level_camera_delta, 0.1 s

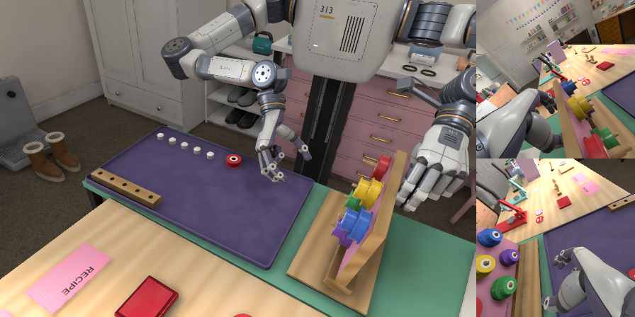R 152 437 555, 68 57 -45, -72 41 -56, 62, tips 15 8 124, 24 85 125, 6 86 125, -10 40 66, -21 39 59. L 317 373 401, -26 95 -18, 45 29 85, 46, tips 15 -16 124, 24 -77 125, 7 -77 125, -10 -40 66, -21 -39 59. Base. Camera 535, 3 60 80, 100 -6 0

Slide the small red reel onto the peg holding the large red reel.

R476500521512501516499t500500500i500500500m500501500r500500500l500500500 L500500500500500500499t500501500i500501500m500500500r500500500l500500499 B500500500
